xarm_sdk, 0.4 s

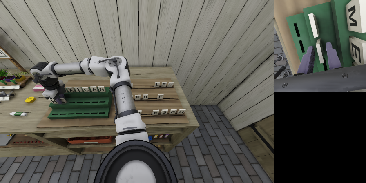R 631 466 114, 0 19 -98, 100 1 0, 26. Base. Camera 249 -3 595, 67 -2 -74, -3 -100 0
arm.set_servo_cartesian([631.1, 466.3, 114.4, -179.9, -11.2, 90.4])
arm.set_gripper_position(200)
base.move(0.0, 0.0, 0.0)

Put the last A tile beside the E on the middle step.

arm.set_servo_cartesian([634.9, 458.8, 147.2, -179.9, -11.1, 90.4])
